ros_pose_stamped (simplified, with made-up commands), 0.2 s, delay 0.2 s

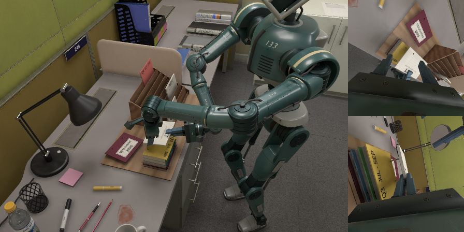R 507 8 141, 97 -22 -12, 11 -7 99, 5. L 606 76 229, 8 -34 -94, -3 -94 33, 70. Base. Camera 703 883 1047, -18 -72 -67, -96 26 -2
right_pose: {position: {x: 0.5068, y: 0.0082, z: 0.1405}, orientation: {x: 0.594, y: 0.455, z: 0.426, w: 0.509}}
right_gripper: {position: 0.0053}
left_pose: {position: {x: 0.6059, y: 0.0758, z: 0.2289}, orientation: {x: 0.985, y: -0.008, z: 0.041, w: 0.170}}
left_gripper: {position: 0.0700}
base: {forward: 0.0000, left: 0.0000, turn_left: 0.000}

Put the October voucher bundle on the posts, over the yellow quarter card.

right_pose: {position: {x: 0.5170, y: 0.0259, z: 0.1264}, orientation: {x: 0.578, y: 0.452, z: 0.430, w: 0.527}}
right_gripper: {position: 0.0001}
left_pose: {position: {x: 0.6057, y: 0.0759, z: 0.2292}, orientation: {x: 0.985, y: -0.008, z: 0.041, w: 0.170}}
base: {forward: -0.0001, left: 0.0002, turn_left: 0.000}
